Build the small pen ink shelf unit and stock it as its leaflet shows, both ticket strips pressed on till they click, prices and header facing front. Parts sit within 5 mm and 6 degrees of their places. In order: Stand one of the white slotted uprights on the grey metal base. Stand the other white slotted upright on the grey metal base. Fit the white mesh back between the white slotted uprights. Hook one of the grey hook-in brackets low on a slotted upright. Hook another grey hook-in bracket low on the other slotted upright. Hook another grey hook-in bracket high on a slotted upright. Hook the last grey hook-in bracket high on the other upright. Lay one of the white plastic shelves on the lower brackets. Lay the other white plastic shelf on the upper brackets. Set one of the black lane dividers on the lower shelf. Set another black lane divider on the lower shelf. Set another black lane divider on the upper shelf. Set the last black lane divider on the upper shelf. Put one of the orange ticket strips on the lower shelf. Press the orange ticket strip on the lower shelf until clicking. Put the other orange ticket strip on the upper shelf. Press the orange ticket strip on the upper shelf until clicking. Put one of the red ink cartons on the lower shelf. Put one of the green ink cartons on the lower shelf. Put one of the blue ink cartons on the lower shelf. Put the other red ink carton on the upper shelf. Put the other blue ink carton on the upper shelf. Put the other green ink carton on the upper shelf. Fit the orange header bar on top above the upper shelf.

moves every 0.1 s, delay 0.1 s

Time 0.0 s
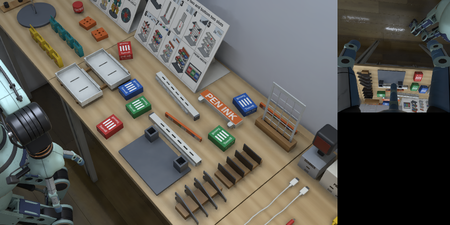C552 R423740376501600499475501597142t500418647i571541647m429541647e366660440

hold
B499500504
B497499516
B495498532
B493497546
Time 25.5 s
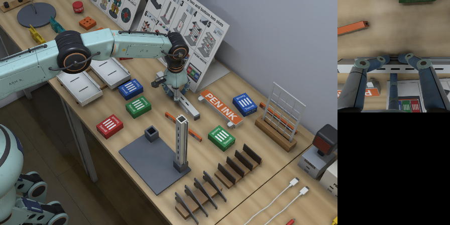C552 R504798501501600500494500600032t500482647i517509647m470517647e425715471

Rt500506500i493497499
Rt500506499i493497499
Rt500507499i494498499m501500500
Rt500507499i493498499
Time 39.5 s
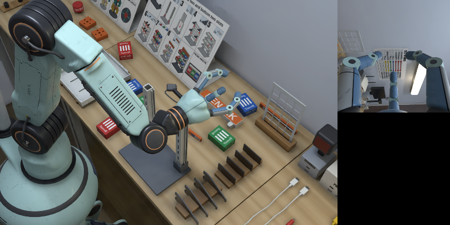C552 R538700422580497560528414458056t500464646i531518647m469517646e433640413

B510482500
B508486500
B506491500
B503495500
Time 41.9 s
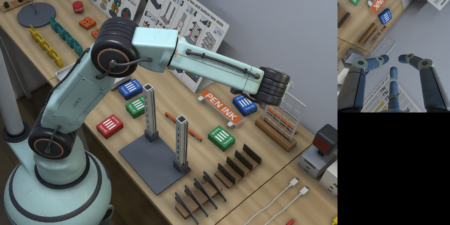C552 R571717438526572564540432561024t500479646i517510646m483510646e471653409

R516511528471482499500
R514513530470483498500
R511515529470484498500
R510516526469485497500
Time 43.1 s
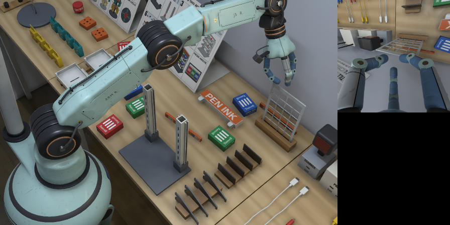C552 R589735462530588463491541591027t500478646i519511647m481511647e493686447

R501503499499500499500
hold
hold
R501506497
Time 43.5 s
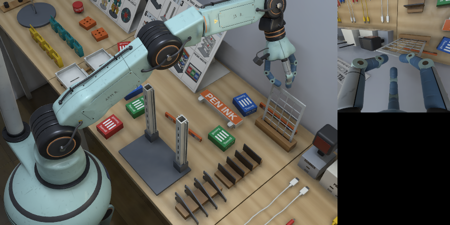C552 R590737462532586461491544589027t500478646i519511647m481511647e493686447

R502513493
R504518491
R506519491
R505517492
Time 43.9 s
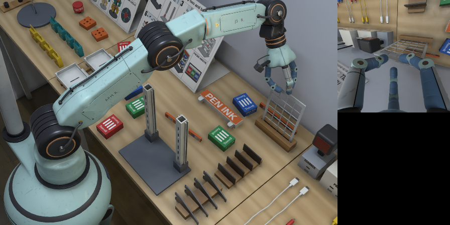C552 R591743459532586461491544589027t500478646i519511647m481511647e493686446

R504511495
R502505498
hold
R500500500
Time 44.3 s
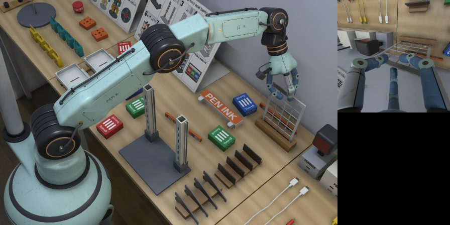C552 R593747457532586461491544590027t500478646i519511647m481511647e494687445

Rt500504500i496498500m504498500
hold
Rt500504500i496498500m504498500
Rt500504500i495497500m505497500
Rt500504500
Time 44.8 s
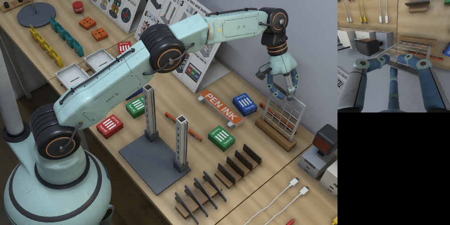C552 R593747457532586461491544590019t500482646i516509647m485509647e494687445

Rt500504500i495497500m505497500
Rt500504500i495497500m505497500
Rt500504501i495497500m505497500
Rt500504500i495497499m501500499
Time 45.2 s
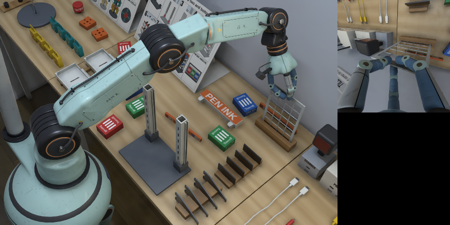C552 R593747457532586461491544590008t500487646i511506647m490506647e494687445

Rt500505500i499500499m500500499
Rt500506499
Rt500506500
Rt500506497i492496496m509495495
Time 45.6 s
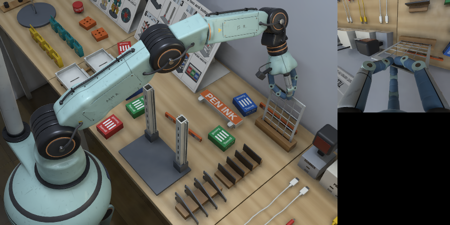C552 R593747457532586461491544590005t500492647i509505646m488507647e494687445

Rt500517488i477487483m525486482
Rt500527478i466480468m536479467
Rt500529476i465480464m538477463
Rm537478463
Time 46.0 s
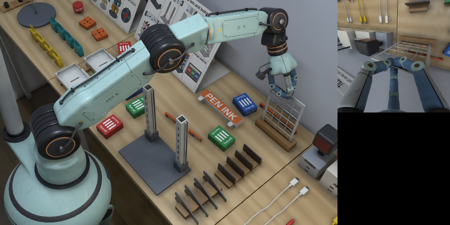C552 R593747457532586461491544590000t500495645i505503644m491506646e494687445

hold
hold
R500494500
R500487500
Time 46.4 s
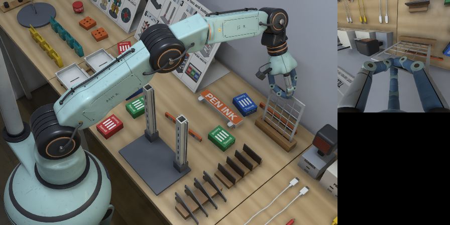C552 R593747457532587461491544590000t500495645i505503644m491506646e494687445

R500482500
R499481500
R500484500
R500488500
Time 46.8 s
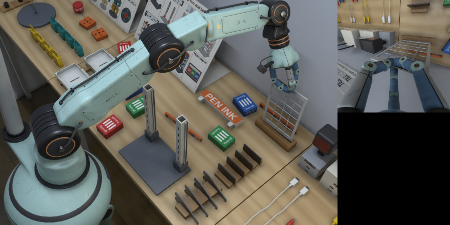C552 R593739457532587461491543590000t500495645i505503644m491506646e494687445

R500494500
hold
hold
R494495499500500501500
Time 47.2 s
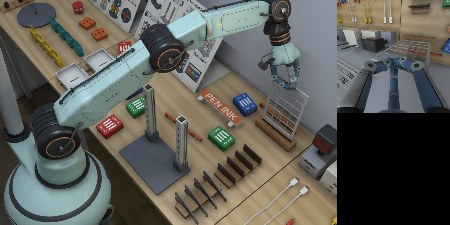C552 R593737457532587461491544590000t500495645i505503644m491506646e494687445

R487489498499501502500
R478482497499502503500
R470476497499502504500
R461470496499503504500
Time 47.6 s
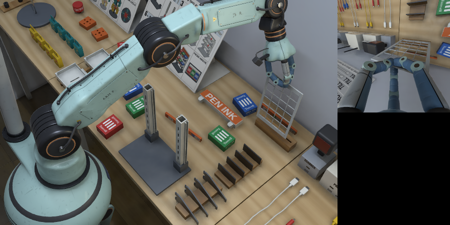C552 R586731456528587460491544589000t500495645i505503644m491506646e491681444

R455467495498504504500
R453466494499504503500
R452467494500504503500
R451466494501505502500
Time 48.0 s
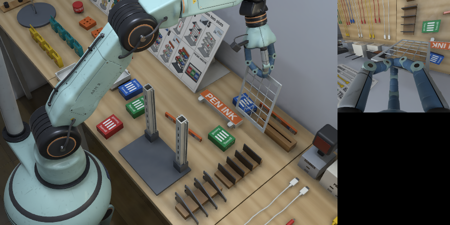C552 R566717453523588457494545589000t500495645i505503644m491506646e477664440

R450466494501506501500
R451466495502506500500
R451466496503505499500
R452467496503505497500
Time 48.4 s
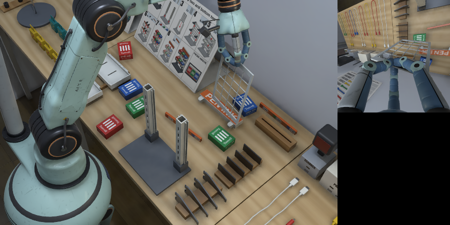C552 R547705451520588458500543590000t500495645i505503644m491506646e459650434

R451466495502504496500
R452466494501502496500
R451466493500500496500
R450468491499498496500
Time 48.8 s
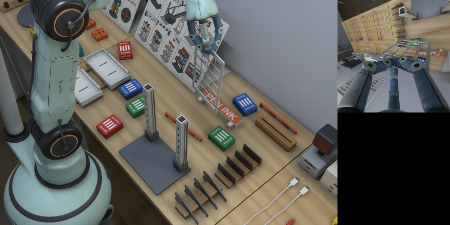C552 R523688448524588460507540591000t500495645i505503644m491506646e440641424

R451472490498496497500
R453477489498495498500
R458482488497494499500
R465489489497494500500
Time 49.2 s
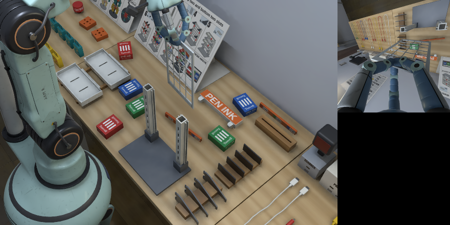C552 R502677443532586460503542591000t500495645i505503644m491506646e422637411

R473494491498495501500
R485499496498496501500
R495503501498497501500
R500504503
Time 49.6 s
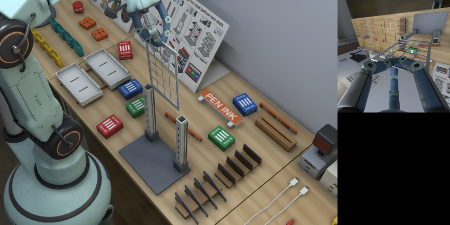C552 R492675440535584459496545589000t500495645i505503644m491506646e414638401

hold
hold
hold
R501502500
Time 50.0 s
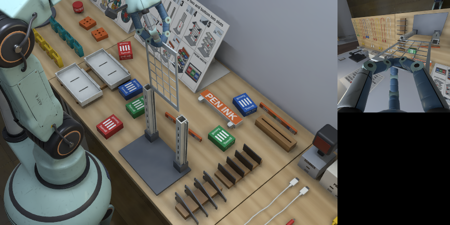C552 R492676440535584459495546589000t500495645i505503644m491506646e415638401

R503504501
R503505501
R501504500
R500503500
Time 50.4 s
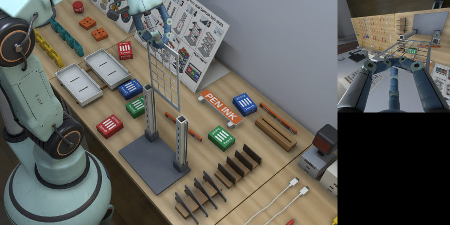C552 R493678440535584459495546589000t500495645i505503644m491506646e415637402

hold
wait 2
R501499500
R501499501
R501500501
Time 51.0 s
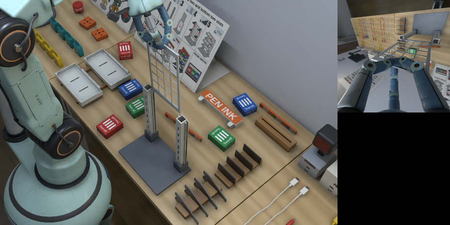C552 R493678440535584459495545589000t500495645i505503644m491506646e415637402

hold
hold
hold
R499501500
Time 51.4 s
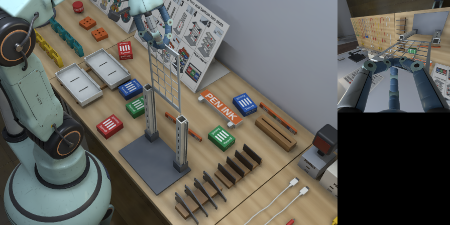C552 R494678441535584459495546589000t500495645i505503644m491506646e415637402

R499503500
R499503500
R500503500
hold
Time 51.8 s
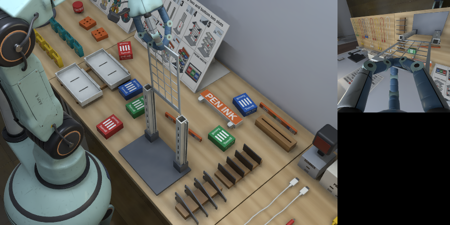C552 R493679441535584459495546589000t500495645i505503644m491506646e415637402

hold
hold
R499498501
R498496502499500499500
R499496501
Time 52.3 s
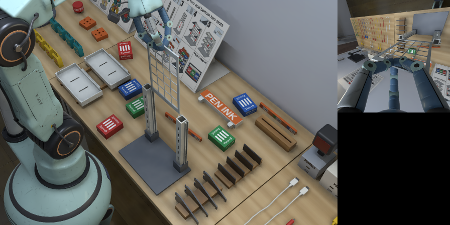C552 R493679441535584459495545589000t500495645i505503644m491506646e415637402

R500496501499500499500
hold
hold
hold
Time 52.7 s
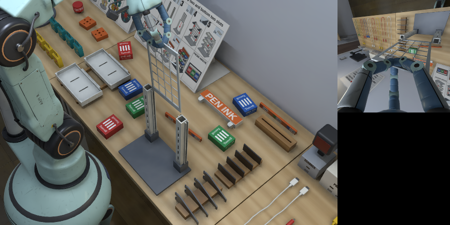C552 R493678441536583458496547588000t500495645i505503644m491506646e416637402

R500501500
R499502500
R499502500
hold
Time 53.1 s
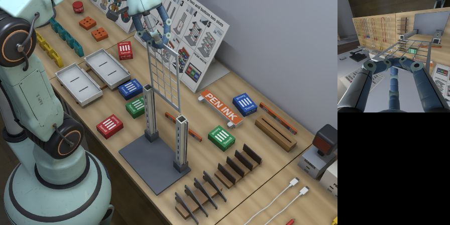C552 R493678441536583458496547588000t500495645i505503644m491506646e416637402

hold
R501503500
R501505501
R500504501
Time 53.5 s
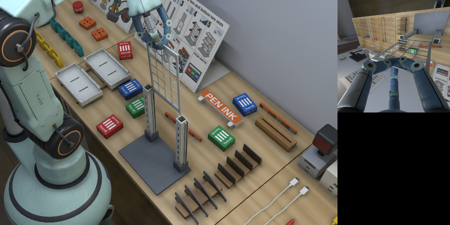C552 R493679441536583458496547588000t500495645i505503644m491506646e415637402

hold
hold
hold
R499502500
R498504501
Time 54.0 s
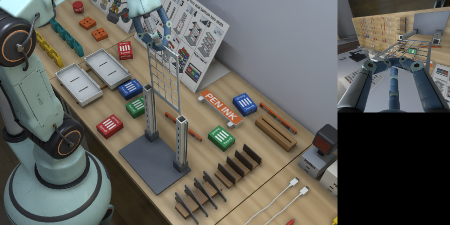C552 R493680441536583458496547588000t500495645i505503644m491506646e415637402

hold
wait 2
R500501500
R500503500
R500504500
